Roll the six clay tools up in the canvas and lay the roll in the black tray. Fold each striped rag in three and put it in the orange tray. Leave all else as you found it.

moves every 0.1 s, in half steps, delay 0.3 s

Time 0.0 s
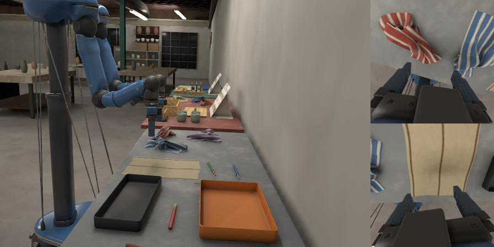C513 R465598615500600500511500401094e398564650 L466604723500600500511500401094e394561755

hold
B501498500
B503492498
B505484497
B507475495
B510468494
B512461492
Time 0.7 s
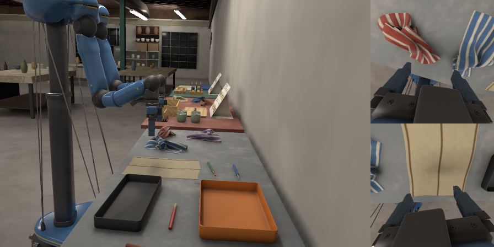C513 R465597613500600499510499401094e398564649 L466604721500600500511500401094e395561754

B514455491
B515449490
B517445489
B518441488
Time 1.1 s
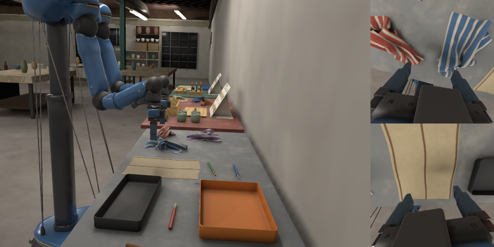C513 R469597595500600500508500400094e402564635 L473604703500600500509500400094e401561740

B519438487
B519435487
B519434487
B520434487
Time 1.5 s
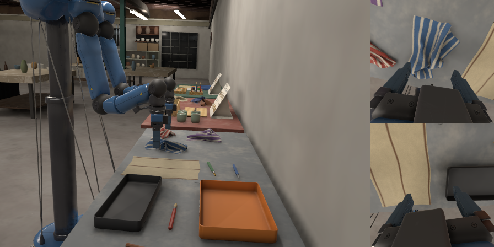C513 R475597567500600500505500400094e410564610 L483604675500600500505500400094e412561715

B520436487
B519437488
B518440488
B517444489
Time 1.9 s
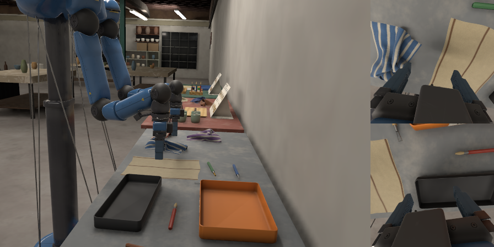C513 R481598533500600500501500400094e417564579 L493604640500600500501500400094e424561684

B515449490
B514454491
B512460492
B510467493
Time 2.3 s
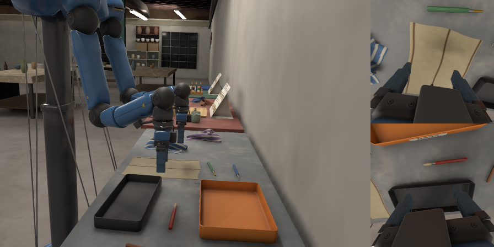C513 R485598503500600500497500400094e423564551 L501604610500600500497500400094e433561655

B508475494
B506482496
R498496505 B503490498
hold
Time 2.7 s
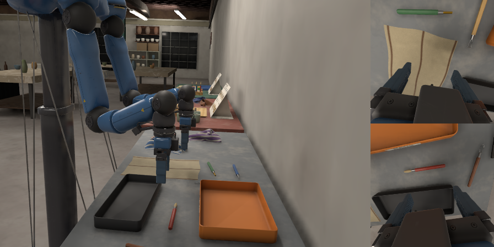C513 R487598483500600500495500400094e426564531 L505604590500600500495500400094e439561635

hold
hold
hold
hold
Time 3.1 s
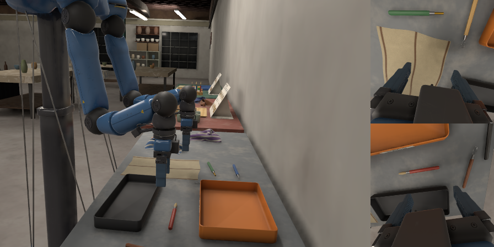C513 R487598479500600500494500400094e427564526 L506604586500600500494500400094e441561630

hold
L505498502500506500500 B500500500
L511496508500514500493
L516494512500522500500
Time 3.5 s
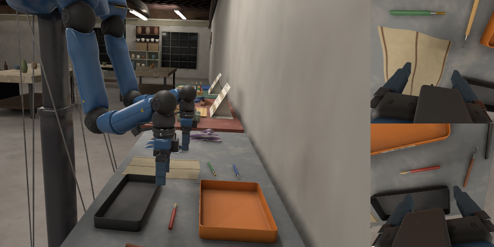C513 R487597480500600500494500400094e427564526 L506604586500600500494500400094e441561630

L519492514500526500489
L524492514500530500500
L527492515500532500491
L526492513500532500500
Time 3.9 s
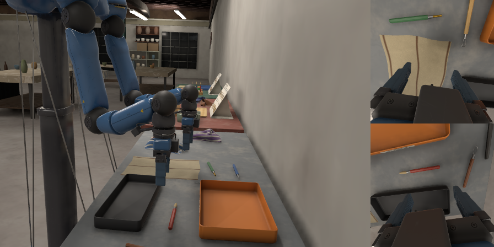C513 R487597480500600500494500400094e427564526 L509603588500600500482500402094e442561630

L525490516500532500495
L525490516500532500500
L525492516500532500495
L525492516500532500500
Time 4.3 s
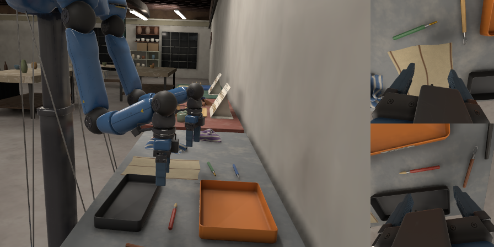C513 R487598480500600500494500400094e427564526 L514601591500600500459500409073e446559630

L525492516502532499495
L525492516502532499500
L527490515500532500495
L527490515500532500500
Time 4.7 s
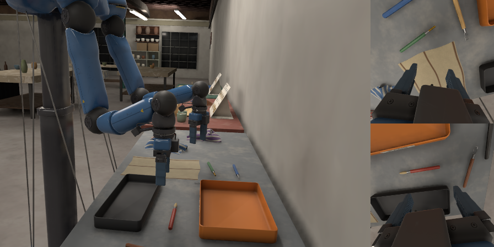C513 R487597480500600500494500400094e427564526 L520600595499600500437500422063e450558630

L525492516500532500495
L525492516500532500500
L525492516500532500495
L524490514500532500500
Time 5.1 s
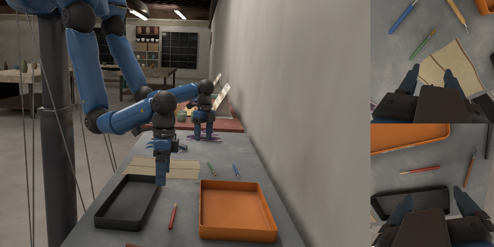C513 R487598480500600500494500400094e427564526 L526598598499600500420500440053e454556630

L524490514499532498496
L524492514500532500500
L524492514500530500497
L520492512500524500500
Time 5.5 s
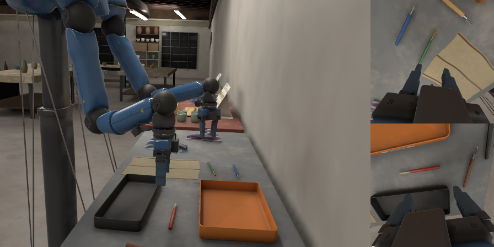C513 R487598480500600500494500400094e427564526 L531596602499600500407500462044e458553630

L515494510500520500500
L511496508499516498500
L507498505500510500500
L504498503502504499500
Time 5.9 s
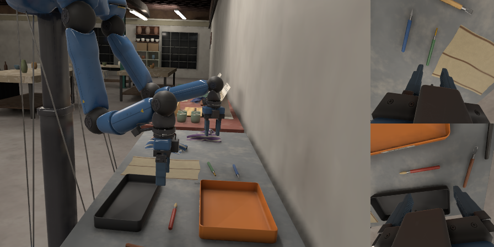C513 R487598480500600500494500400094e427564526 L536594604499600500402499483041e462551631

hold
L500500500500500500500
hold
hold
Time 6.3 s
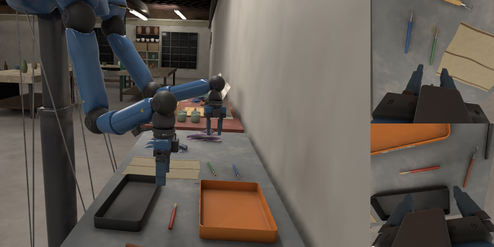C513 R487598480500600500494500400094e427564526 L538594606500600500401500489041e464550631

R500508500e500508500 L500506500e500508500
R500522500e500522500 L500520500e500522500
R498534501e500536500 L499536498e498536501
R500546500e498542501 L499546498e498542501
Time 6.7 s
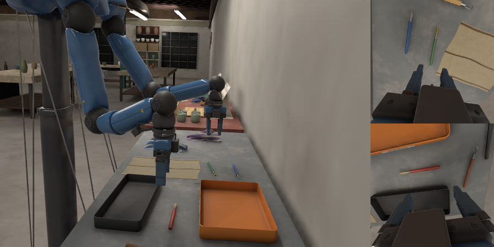C513 R487598480500600500494500400094e427564526 L538594606500600500401500489041e464550631

R500552500e498542501 L500552500e498544501
R500548500e498542501 L500548500e498542501
R500540500e500540500 L498540501e498542501
R500536500e500540500 L498536501e500540500
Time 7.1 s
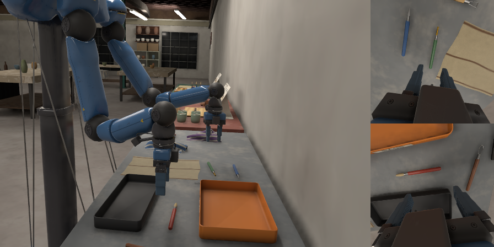C513 R487607480500600500494500400094e426571526 L538603605500600500401500489041e463557631

R500536500e500540500 L500538500e500540500
R500538500e500540500 L500540500e500540500
R500538500e500540500 L500538500e500540500
R500534500e500540500 L500534500e500540500
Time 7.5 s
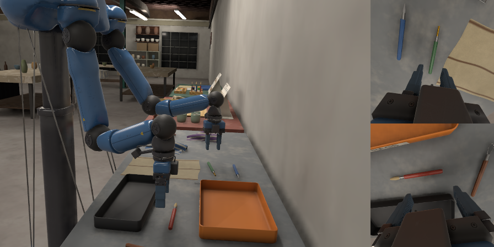C513 R487616480500600500494500400094e426580526 L538613605500600500401500489041e463566631

R500524500e504536498 L500524500e502536499
Re502520499
hold
R498500501
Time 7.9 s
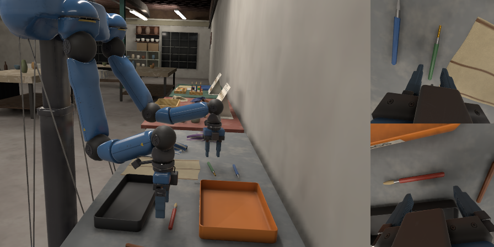C513 R487624480500600500494500400094e426589526 L538621605500600500401500489041e463575631

hold
hold
L500510500500500500497
L500518500
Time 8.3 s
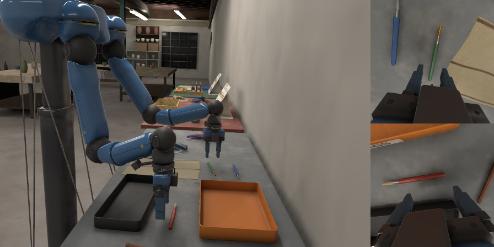C513 R487625480500600500494500400094e427591526 L538621605500600500401500489041e464578631

L497526499
L497534499
L497538499500500500495
L497536499500500500496
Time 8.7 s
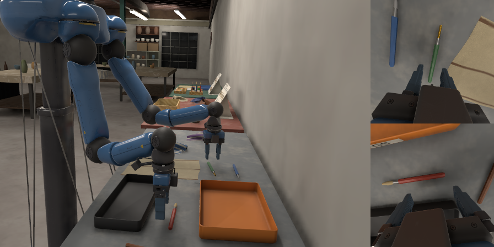C513 R487625480500600500494500400094e427591526 L538624605500600500401500489041e463578631

L499530498
L499526498
L500520500
L498512501
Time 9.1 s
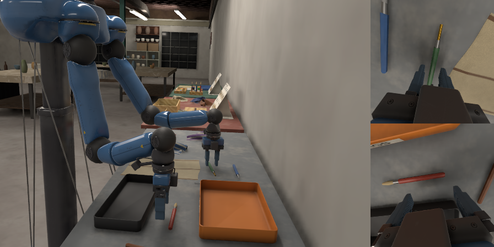C513 R487625480500600500494500400094e427591526 L537632605499600500401499489034e462579631

L500506500
L500502500
hold
L500500500500500500496
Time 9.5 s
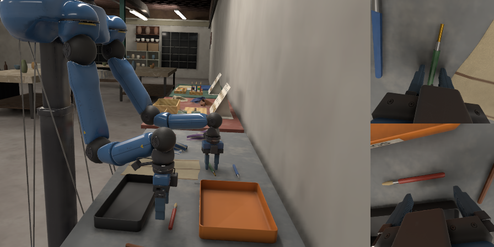C513 R487625480500600500494500400094e427591526 L537636605500600500401500489034e462579631

hold
hold
L500500500500500500496
hold
L500500500500500500496
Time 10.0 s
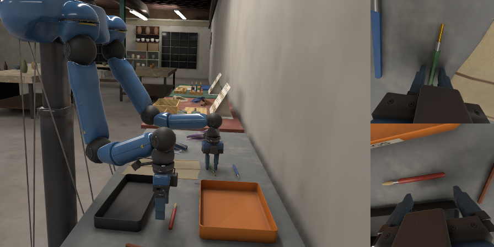C513 R487625480500600500494500400094e427591526 L537636605500600500401500489030e462579631

hold
L498500501500500500496
hold
L500500500500500500496
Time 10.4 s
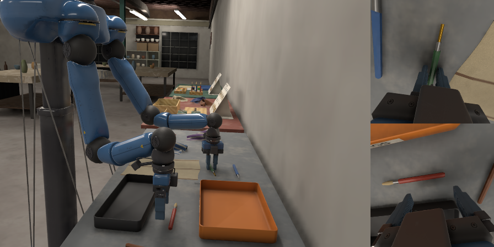C513 R487625480500600500494500400094e427591526 L537636605500600500401500489022e462579631

hold
L500500500500500500496
hold
L500500500500500500497
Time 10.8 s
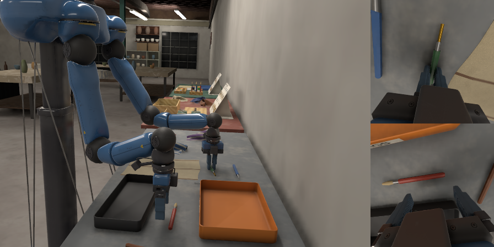C513 R487625480500600500494500400094e427591526 L537636605500600500401500489014e462579631

hold
hold
L500500500500500500497
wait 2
L500484500
L497468499499502498500
L484456500500504496500
L463454500502506495500
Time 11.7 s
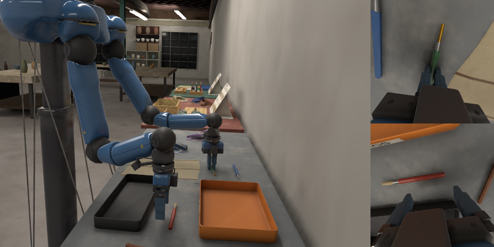C513 R487625480500600500494500400094e427591526 L537636605500600500401500489012e462579631

L443470500501510493500
L428488498500512491500
L422498500500512491500
L422502500501510493500
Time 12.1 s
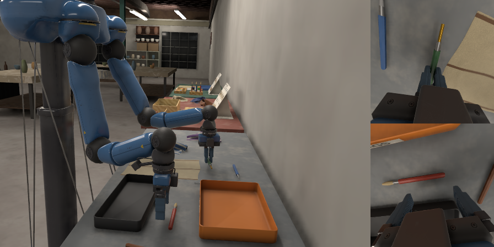C513 R487625480500600500494500400094e427591526 L532627605504600500400504493012e458582632

L426506498501510493500
L434512500501510493500
L454526500500506496500
L477536499
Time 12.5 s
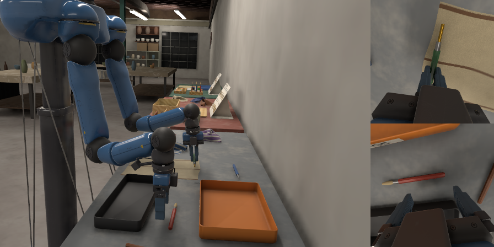C513 R487625480500600500494500400094e427591526 L515626604510599500401510502012e441589636

L491534500500502500500
L498526501
L502514499
L500504500500500500510
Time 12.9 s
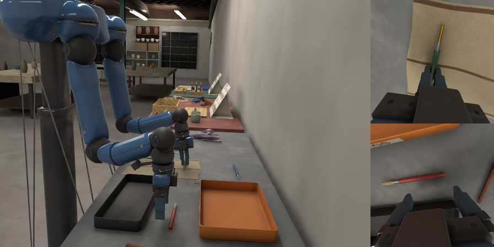C513 R487625480500600500494500400094e427591526 L506632604514599499401514506012e430593640

hold
hold
hold
hold
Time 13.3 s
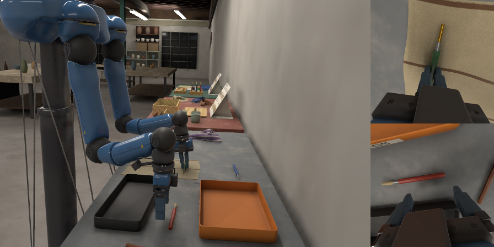C513 R487625480500600500494500400094e427591526 L506635604514599499401514506012e429593641

hold
L500480500
L504460498
L524450498500498500500
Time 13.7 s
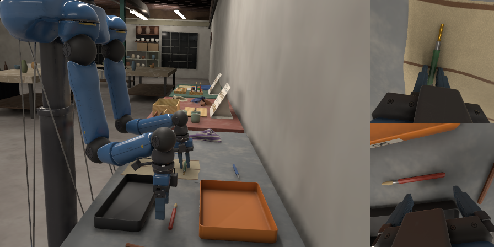C513 R487625480500600500494500400094e427591526 L506635604514599499401514506022e428593641

L549452498500498500503
L575472495501498502500
L594492492501498502504
L599502493
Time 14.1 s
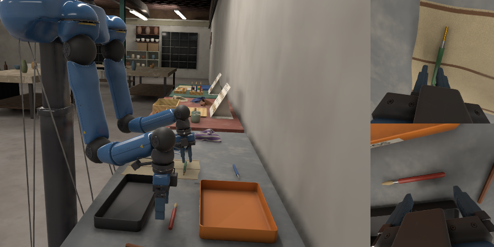C513 R487625480500600500494500400094e427591526 L510626604514599499401514505022e432592639

L598504491500498500500
L598502491
L596502492500498500503
L595502493
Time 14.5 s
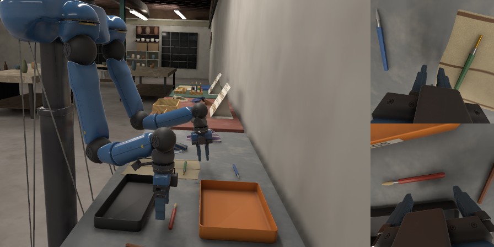C513 R487625480500600500494500400094e427591526 L530625603513599500401513504026e449586633

L590502494499498498500
L577502494
L562502496499498498500
L546502497
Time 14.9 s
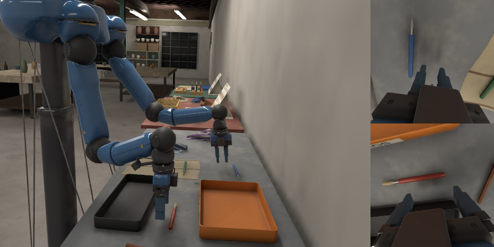C513 R487625480500600500494500400094e427591526 L552625601512599500401512503029e467574628

L533500498
L515500498
hold
L500500500
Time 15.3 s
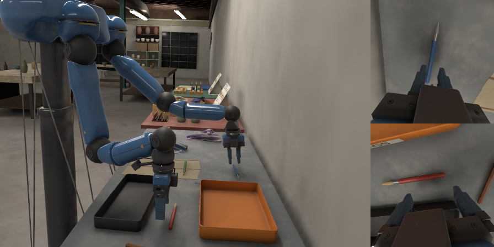C513 R487625480500600500494500400094e427591526 L564626600512599500401512502029e481561626

hold
hold
L498508501
L500516500
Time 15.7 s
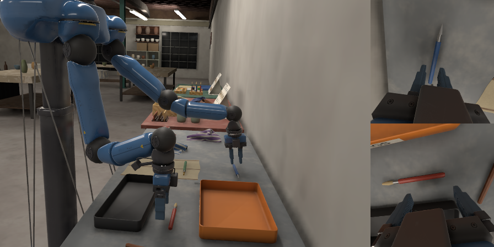C513 R487625480500600500494500400094e427591526 L566626600512599500401512502029e483558625

L500526500
L500530500
L500530500
L500524500
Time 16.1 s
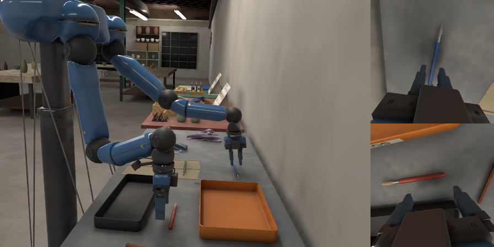C513 R487625480500600500494500400094e427591526 L566628600512599500401512502029e483558625

L498518501
L500510500
L500504500
hold
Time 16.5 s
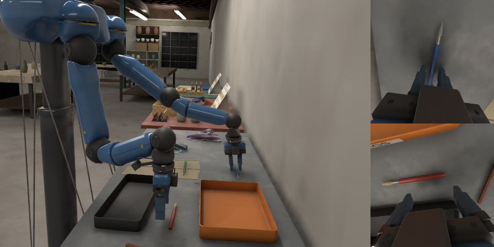C513 R487625480500600500494500400094e427591526 L566635600512599500401512502029e485555624

L500504500501498502496
hold
L500502500500500500500
hold
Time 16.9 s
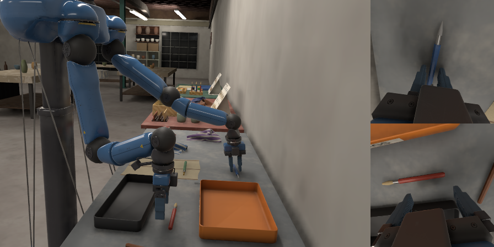C513 R487625480500600500494500400094e427591526 L566635600512599500401512501029e486554624

hold
L500502500500500500496
hold
L500502500500500500496
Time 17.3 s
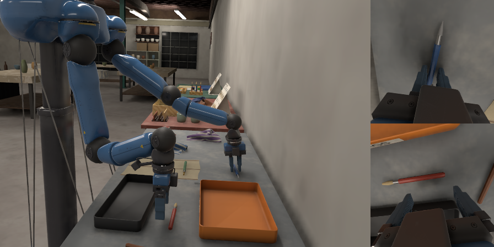C513 R487625480500600500494500400094e427591526 L566635600512599500401512501025e486553624

hold
L500502500501500497496
hold
L500502500500500500497
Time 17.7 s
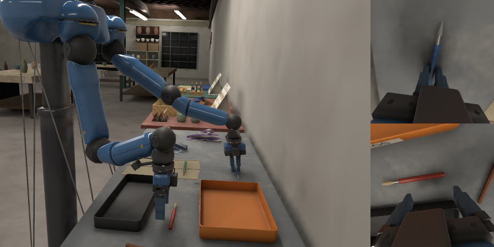C513 R487625480500600500494500400094e427591526 L566636600511599500401511501017e487553624

hold
L500502500500500500497
L500502500500500500497
L500502500500500500497
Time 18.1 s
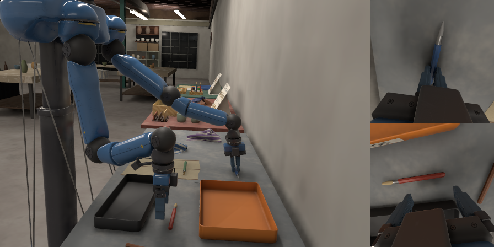C513 R487625480500600500494500400094e427591526 L566636600512599500401512501012e486554624

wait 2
L500484500
L498468501
L485458502501502497500
L465456503500502496500
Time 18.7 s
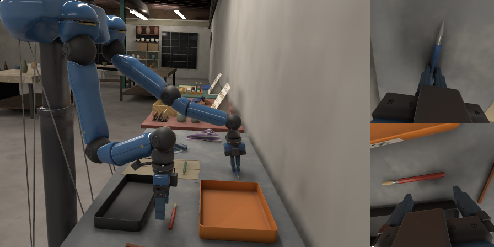C513 R487625480500600500494500400094e427591526 L566636600512599500401512501012e486553624

L443468504500502496500
L425482505500502496500
L414494506500500496500
L413498507500500496500
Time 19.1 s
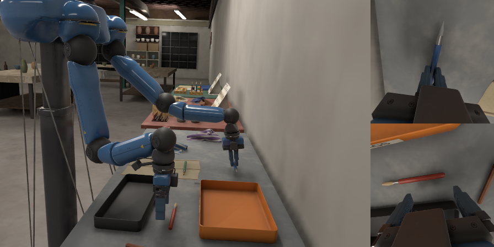C513 R487625480500600500494500400094e427591526 L562628600514599500401514502012e478564626

L414498506500502496500
L414498506500502496500
L413498507501502497500
L413498507501502497500
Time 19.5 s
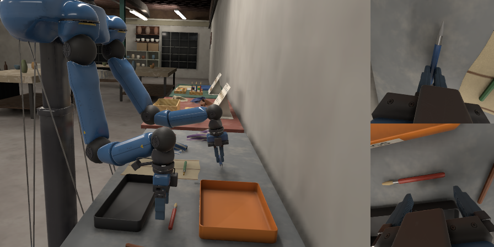C513 R487625480500600500494500400094e427591526 L545625602518598500402518503012e460580630

L414498506500502496500
L417498507500502496500
L419500506500502496500
L422506507
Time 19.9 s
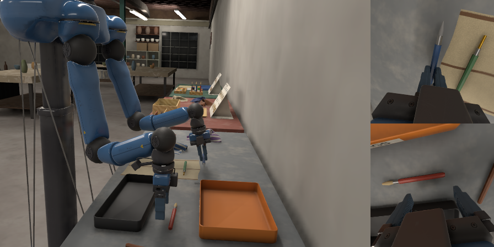C513 R487625480500600500494500400094e427591526 L525624603521598499402521504012e443589635

L441518505499500498500
L465532503
L485536502500502500500
L496532500
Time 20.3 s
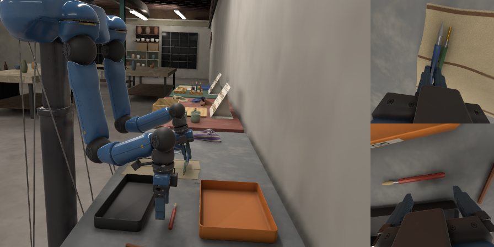C513 R487625480500600500494500400094e427591526 L507625605525597499403525505012e426593642

L500520500
L500506500500500500510
hold
hold
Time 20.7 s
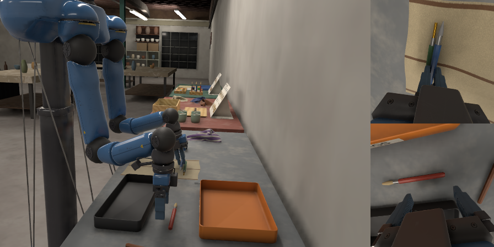C513 R487625480500600500494500400094e427591526 L503632605526597499404526506012e420594645

hold
hold
hold
hold
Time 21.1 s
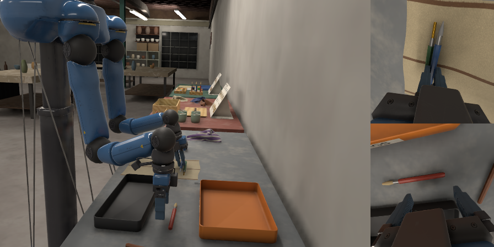C513 R487625480500600500494500400094e427591526 L503632605526597499404526506017e420594645

hold
L500482500
L501462497500498500500
L508454489498490501500
L515456482496482500500
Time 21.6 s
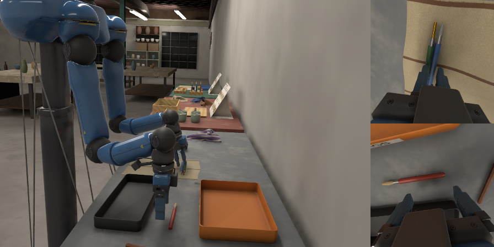C513 R487625480500600500494500400094e427591526 L503632605526597499404526506022e420594645

L521470477496474500500
L525488470494470501500
L526498469494470501500
L525500470494470501503
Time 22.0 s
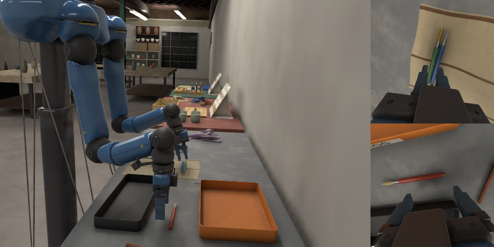C513 R487625480500600500494500400094e427591526 L504623603526597499403526498022e424594642

L525502470494470501500
L525502470494470501500
L525502470492468502500
L525502470492468502500
